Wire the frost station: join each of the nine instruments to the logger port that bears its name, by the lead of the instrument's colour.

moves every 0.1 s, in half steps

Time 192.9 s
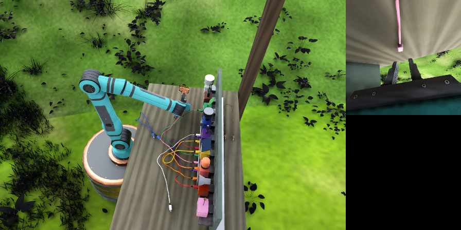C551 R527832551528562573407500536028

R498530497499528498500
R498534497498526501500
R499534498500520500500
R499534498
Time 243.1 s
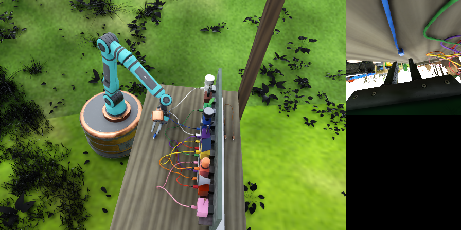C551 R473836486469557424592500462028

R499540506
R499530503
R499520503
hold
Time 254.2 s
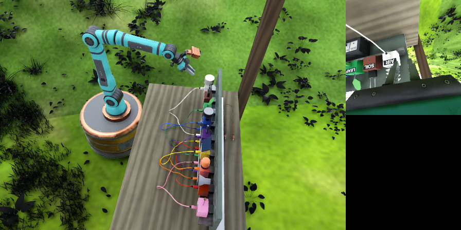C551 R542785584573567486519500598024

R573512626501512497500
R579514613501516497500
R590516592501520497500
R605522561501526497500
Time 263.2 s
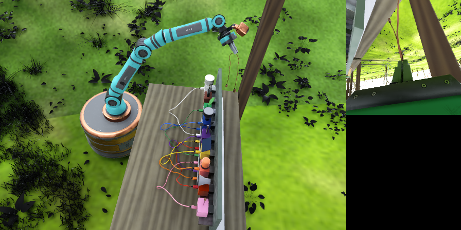C551 R606743587556565448567501574002

R419472552504436502500
R409482546504436502500
R398490537505438504500
R390494528505444504500
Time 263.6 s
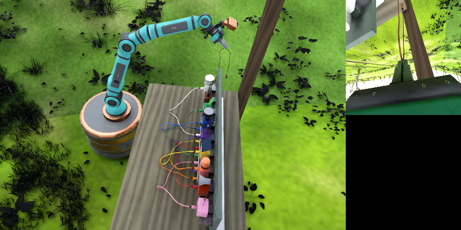C551 R591740595570566473535501594002

R383496520504450502500
R378498514502454503500
R375500509502456503500
R376502503502458503500
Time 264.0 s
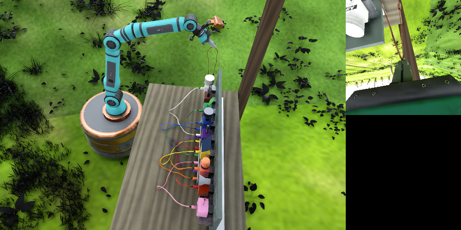C551 R570740598574567494507501600002

R380508494501462502500
R383514484501464502500
R386522470501468502500
R390530458501472502500
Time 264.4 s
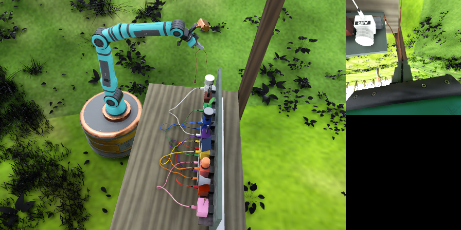C551 R550743595573568510486500599002

R395534451499474503500
R399540450498476501500
R411548457498478501500
R421558465500482500500
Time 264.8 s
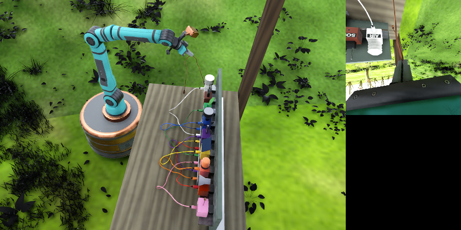C551 R533751586571568520472501596002

R434570475501486502500
R444580483501488502500
R450584489499490503500
R451584491498490501500
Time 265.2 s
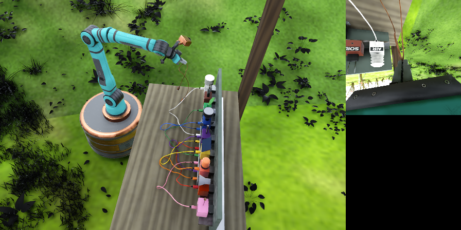C551 R523765583569568526465500594002

R445582488500490500500
R434576485500490500500
R423570483500490500500
R415566483500490500500
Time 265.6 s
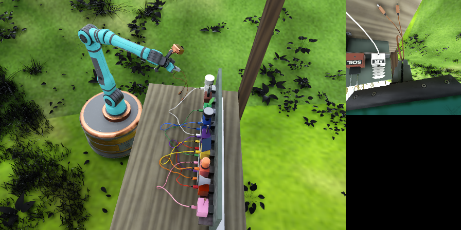C551 R512779581568567530459500591002

R412564480500492500500
R410564482500492500500
R414566481500494500500
R418572483500494500500
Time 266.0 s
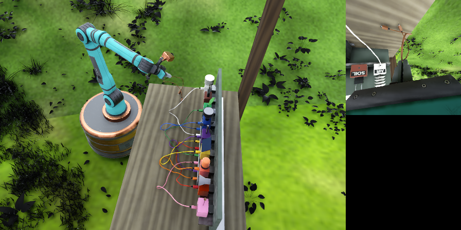C551 R497790577567567534455500589002

R423576483
R425580483500498500500
R427582485
R428584484500500500500
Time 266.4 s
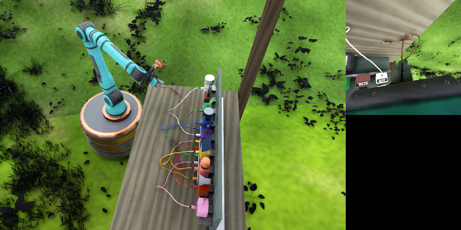C551 R484805574567566535454500589002

R434584485502500499500
R439584487
R449586490
R457586492500500500500
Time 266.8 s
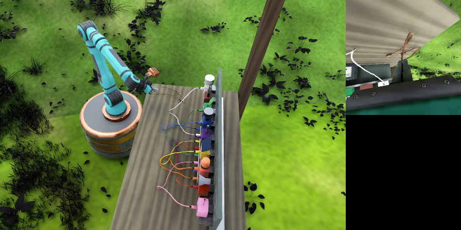C551 R474820572567565535454500589002

R464586492
R467586493
R470580493500500500500
R473570496
